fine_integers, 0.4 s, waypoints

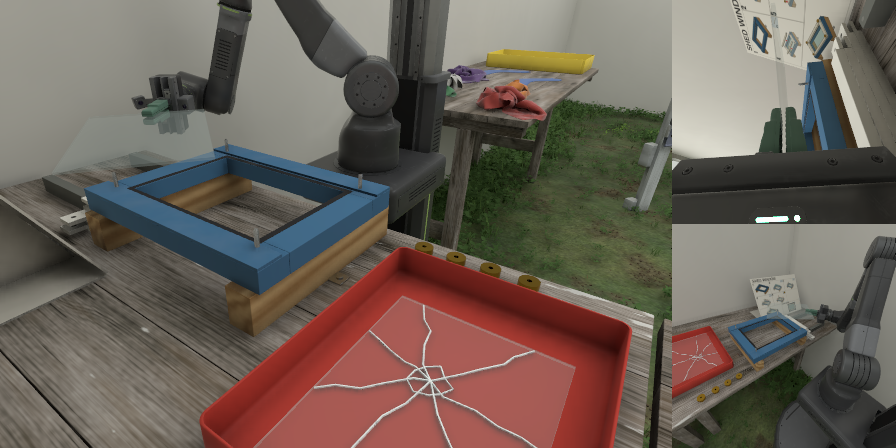R 460 -231 148, 83 55 -2, -2 -1 -100, 4. Base. Camera 904 496 336, -73 -51 -46, -58 82 1
46009,-23146,14786,-14470,7793,-7626,383,0,0,0

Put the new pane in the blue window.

48668,-18458,14859,-15347,4395,-4230,0,1,7,2
